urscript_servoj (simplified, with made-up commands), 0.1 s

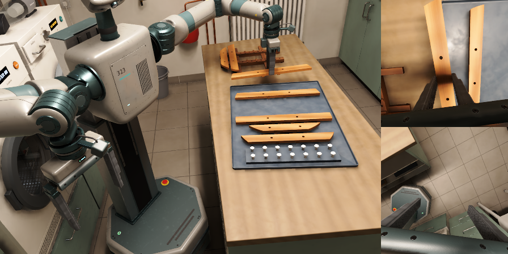R joints -4 113 17 124 -65 87 -143, 402 -451 243, 0 0 -100, 0 -100 0, 128. L joints 78 92 -76 114 -89 91 57, 414 575 89, 0 1 -100, 58 -82 -1, 39. Torso joints 670. Base. Camera 901 -672 791, -51 62 -60, 82 56 -12
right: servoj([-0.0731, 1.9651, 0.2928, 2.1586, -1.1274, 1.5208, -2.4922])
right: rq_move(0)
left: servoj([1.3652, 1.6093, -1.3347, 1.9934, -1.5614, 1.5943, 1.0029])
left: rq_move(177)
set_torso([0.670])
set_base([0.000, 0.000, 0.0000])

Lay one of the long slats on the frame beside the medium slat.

right: servoj([-0.0755, 1.9678, 0.2949, 2.1554, -1.1253, 1.5204, -2.4942])
left: servoj([1.3806, 1.6880, -1.3410, 1.9955, -1.5436, 1.6173, 1.1286])
left: rq_move(205)
set_torso([0.669])
set_base([0.000, 0.000, -0.0005])
